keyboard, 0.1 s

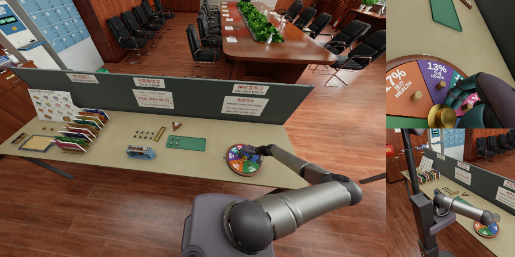R 395 905 453, 2 100 -1, -75 2 67, 38, tips 15 20 124, 24 73 125, 6 73 125, -10 40 66, -21 39 60. Base. Head 8 51. Camera 1760, 0 78 63, 100 0 0

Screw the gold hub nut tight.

> f1 q12 x1
